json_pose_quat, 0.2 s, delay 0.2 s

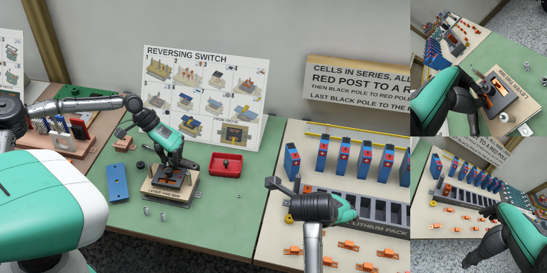R 535 -308 1069, 0 0 -100, 100 0 0, 96, tips 15 -12 123, 21 106 124, 4 106 125, -13 107 122, -28 104 102. L 522 188 937, -1 -3 -100, -29 96 -3, 0, tips 16 -37 125, 16 -55 126, 6 -45 63, -10 -43 56, -22 -42 51. Base. Camera -41 -550 1926, 50 52 -69, 68 -73 -5
{"right": {"position": [0.535, -0.308, 1.069], "rotation": [0.000, -0.707, -0.707, 0.000], "gripper": 0.096, "thumb": [0.015, -0.012, 0.123], "index": [0.021, 0.106, 0.124], "middle": [0.004, 0.106, 0.125], "ring": [-0.013, 0.107, 0.122], "little": [-0.028, 0.104, 0.102]}, "left": {"position": [0.522, 0.188, 0.937], "rotation": [0.008, 0.147, -0.989, 0.016], "gripper": 0.000, "thumb": [0.016, -0.037, 0.125], "index": [0.016, -0.055, 0.126], "middle": [0.006, -0.045, 0.063], "ring": [-0.010, -0.043, 0.056], "little": [-0.022, -0.042, 0.051]}, "base": [0.000, 0.000, 0.000]}

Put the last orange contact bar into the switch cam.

{"left": {"position": [0.523, 0.188, 0.933], "rotation": [0.008, 0.148, -0.989, 0.016], "thumb": [0.016, -0.036, 0.125], "index": [0.016, -0.057, 0.126], "ring": [-0.011, -0.043, 0.056], "little": [-0.021, -0.041, 0.052]}}
